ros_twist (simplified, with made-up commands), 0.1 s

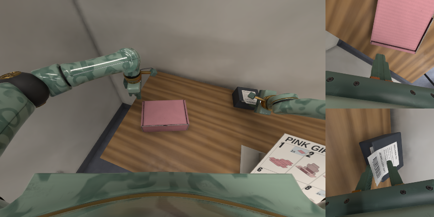R 507 -492 899, 63 -13 -76, 75 -15 65, 34. L 488 119 963, 1 -1 -100, -100 -5 -1, 0. Base. Head 0 57. Camera 111 0 1441, 54 0 -84, 0 -100 0

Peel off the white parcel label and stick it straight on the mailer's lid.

right_twist: {linear: {x: -0.002, y: 0.008, z: 0.010}, angular: {x: 0.00, y: 0.00, z: 0.00}}
right_gripper: {position: 0.000}
left_twist: {linear: {x: 0.000, y: 0.000, z: 0.000}, angular: {x: 0.00, y: 0.00, z: 0.00}}
left_gripper: {position: 0.000}
cmd_vel: {linear: {x: 0.000, y: 0.000}, angular: {z: 0.00}}
head: {pan: 0.00, tilt: 0.00}
